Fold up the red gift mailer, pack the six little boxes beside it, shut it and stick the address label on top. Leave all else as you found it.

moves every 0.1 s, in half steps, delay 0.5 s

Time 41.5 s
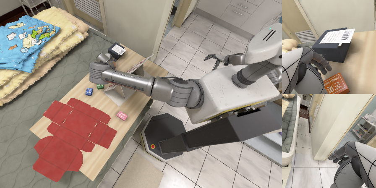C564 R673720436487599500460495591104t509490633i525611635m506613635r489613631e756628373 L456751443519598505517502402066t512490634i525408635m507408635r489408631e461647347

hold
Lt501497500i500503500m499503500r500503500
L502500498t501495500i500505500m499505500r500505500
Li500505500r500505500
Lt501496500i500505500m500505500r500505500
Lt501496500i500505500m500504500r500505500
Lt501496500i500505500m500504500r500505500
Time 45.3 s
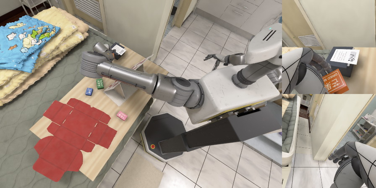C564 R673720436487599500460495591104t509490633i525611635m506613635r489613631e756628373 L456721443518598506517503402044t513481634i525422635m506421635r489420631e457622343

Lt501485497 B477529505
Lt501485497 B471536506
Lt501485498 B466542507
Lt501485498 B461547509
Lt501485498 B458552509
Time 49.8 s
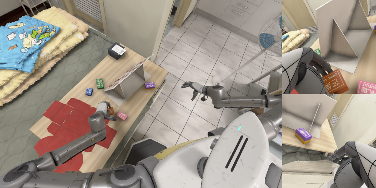C564 R610720363487599499452495588104t509490633i525611635m506613635r489613631e698628308 L470727325518598507521503402043t514481634i525421635m506420635r489420631e406656235

L601506576t500485497e576548611
L589502589t500485498e576532607
L581498597t500485498e577518601
L574498603t500485498e579508597
L572498605t501485497e579502591
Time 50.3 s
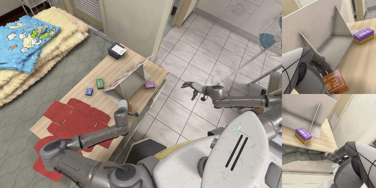C564 R611720363487599499452495588104t509490633i525611635m506613635r489613631e698628308 L504731338518598506520502402043t513481634i525421635m506420635r489420631e422677261

L570498605t501485497e583498585
L570498605t501485497e585492579
L570498605t500485497e590488573
L570498605504500500500t500485498e596484569
L567498600t500485498e596482561
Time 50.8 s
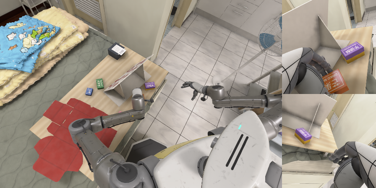C564 R611721363487599499452495588104t509490633i525611635m506613635r489613631e698628308 L525732364518598505520501402043t513481634i525421635m506420635r489420631e442682287

L544496566t500485498
L515496527t500485497
Lt500485497
L494498496502500498500t500485497
L496500498t500485497
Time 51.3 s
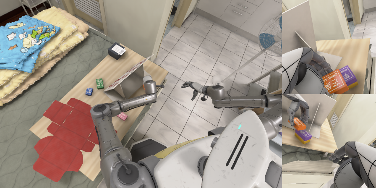C564 R611721363487599499452495588104t509490633i525611635m506613635r489613631e698628308 L542732388518598505519502402044t513481634i525421635m506421635r489420631e466678306

L500516500t500485498
L500532500t500485498
L498538498t500485498
L498530496t500485497
L498516496t500485497
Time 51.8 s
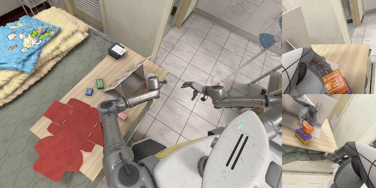C564 R610720363487599499452495588104t509490633i525611635m506613635r489613631e698628308 L544733391518598506520502402044t513481634i525421635m506420635r489420631e469678307

Lt500485497
Lt500485498
L498498498t500485498
Lt500485498
Lt500485497
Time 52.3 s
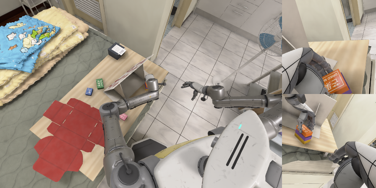C564 R611720363487599499452495588104t509490633i525611635m506613635r489613631e698628308 L544740391518598506519502402044t513481634i525421635m506420635r489420631e472682305

Lt500485497
L494496496t500485497
Lt500485497
Lt500485498
Lt500485498
Lt500485498
Lt500490498i499506499m500502499
